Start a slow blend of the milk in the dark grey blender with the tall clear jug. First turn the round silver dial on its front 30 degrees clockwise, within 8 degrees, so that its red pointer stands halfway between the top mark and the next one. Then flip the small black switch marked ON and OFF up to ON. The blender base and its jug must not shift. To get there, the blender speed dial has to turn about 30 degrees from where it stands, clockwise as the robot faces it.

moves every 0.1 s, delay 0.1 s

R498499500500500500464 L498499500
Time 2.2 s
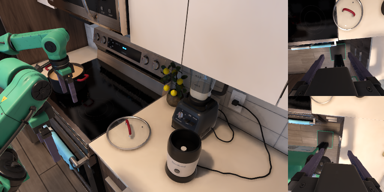C538 R433617344500600500569500427080e406593287 L421634425500600500568500427080e351589441

R503503504504502498500
R511510511510506496500e513515489
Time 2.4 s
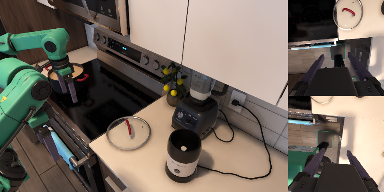C538 R433617344500600500568500427059e406593287 L420634425500600500568500427080e351589441

R516514516515508495500e522524486
R518514517516508496500e523528486 L500500499
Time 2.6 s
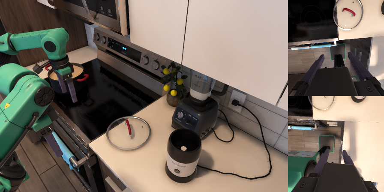C538 R436620347504599509564505423044e409596285 L420634426500600500568500427080e351589441

R518514518516507496500e519528488
R517514519516506496500e514527489
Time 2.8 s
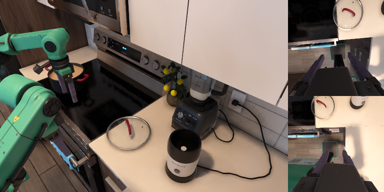C538 R441624351508597522560513421044e414602281 L421634425500600500568500427080e351589441

R517513520517506497500e510527489
R517513520517506498500
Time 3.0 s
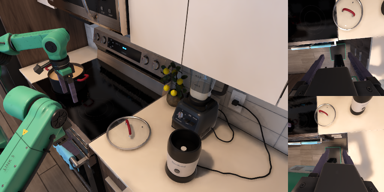C538 R445627356512594533557521420044e417608279 L421634425500600500568500427080e351589441

R518514520517506499500
R519514520517506499500
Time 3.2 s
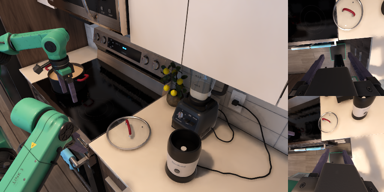C538 R450630360514588545553531421044e419614277 L420634425500600500568500427080e351589441

R520514521517506500500
R520514521517505501500
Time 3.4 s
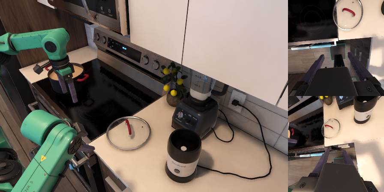C538 R454634365517582555550541424044e419620275 L421634425500600500568500427080e351589441

R521514521517505502500
R522514522517505503500
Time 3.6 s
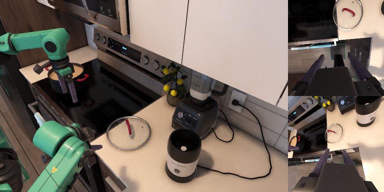C538 R459637370518574565546552428044e418623274 L421634425500600500568500427080e351589441

R523515523517505504500
R524515524517505505500
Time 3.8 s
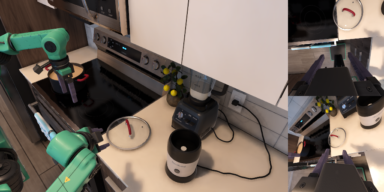C538 R465641375518566573542562434044e418625273 L420634425500600500568500427080e351589441

R526515524516506506500
R528516524516506507500
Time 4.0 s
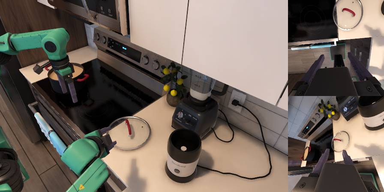C538 R470644380518557580537572441044e420627274 L421634425500600500568500427080e351589441

R529517525515507508500
R531516526514508509500
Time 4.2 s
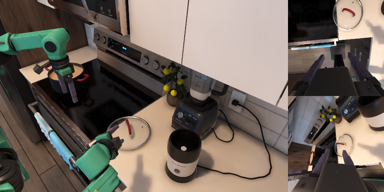C538 R477648386518548586530581449044e424630275 L421634425500600500568500427080e351589441

R533517527513509509500
R535518528512510509500
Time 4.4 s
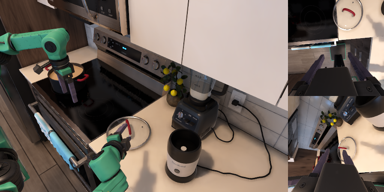C538 R484652392519540590521588456044e430632278 L421634425500600500568500427080e351589441

R536518528510512509500
R538518528508514509500
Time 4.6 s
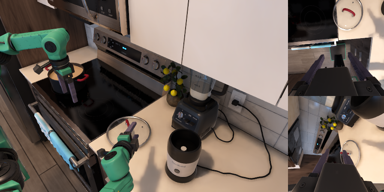C538 R492656399523534591511592463044e436634282 L421634425500600500568500427080e351589441

R539517527507515508500
R539516526505516507500
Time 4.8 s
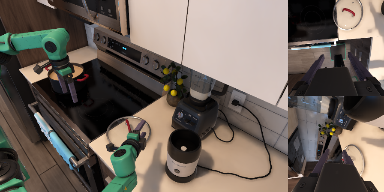C538 R500660405530530590501595468044e443636288 L421634425500600500568500427080e351589441

R538517525503518506500
R536515523503519504500e523498535
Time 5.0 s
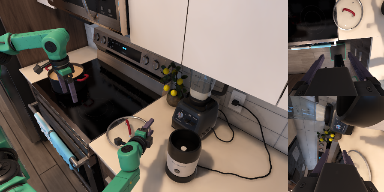C538 R509664411539530587492595471044e448638294 L421634425500600500568500427080e351589441

R535512521502519502500e521490537
R535511519501519501500e517487540 Le501501500
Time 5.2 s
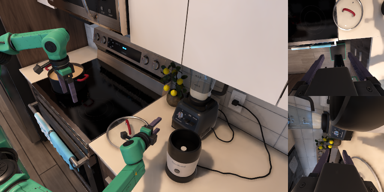C538 R517667417550529582486596475044e453638302 L421634425500600500568500427080e351589441

R534510516499520499500e514489541
R532509514498520498500e511494543
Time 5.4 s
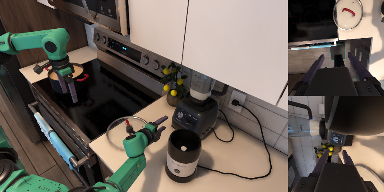C538 R525669421560529575482596478044e457635311 L421634425500600500568500427080e351589441

R527507512498517498500
R519506509499513498500
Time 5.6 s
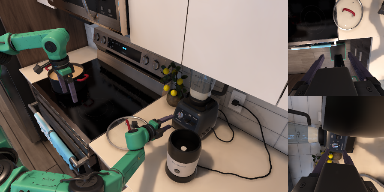C538 R532671425570529565480596479044e460634320 L421634425500600500568500427080e351589441

R512503504500509498500
R506501501500506499500
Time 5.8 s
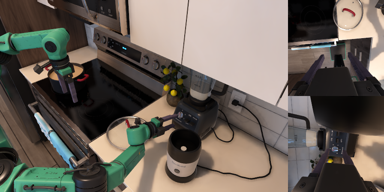C538 R535673427575528559480596480044e461634326 L421634426500600500568500427080e351589441

hold
R500500499
